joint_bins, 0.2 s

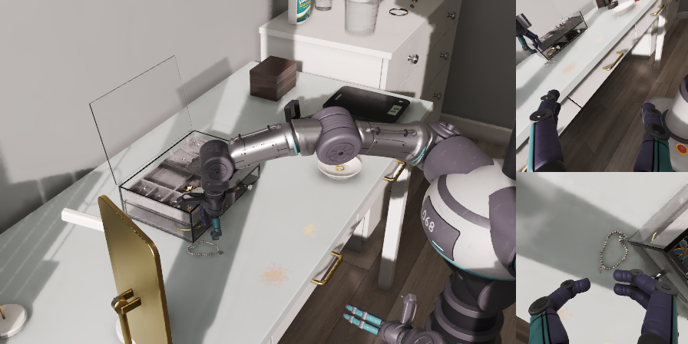R joints 114 -5 -17 40 16 -69 78, 487 -203 64, 11 -6 -99, 9 -99 7, 21, tips 0 -17 84, 8 16 85, -8 16 84. L joints 130 57 23 132 23 -19 -67, 260 80 53, 10 -89 -45, -89 11 -43, 83, tips 0 50 96, 8 -49 97, -8 -49 97. Torso joints 171. Camera 608 676 809, -20 -80 -56, -97 25 -1

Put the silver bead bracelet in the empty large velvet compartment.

126 128 128 130 128 132 128 65 128 128 128 128 128 128 128 128 128 128 128 128 128 128 128 128 255 128 128 128 128 128 128 128 128 128 128
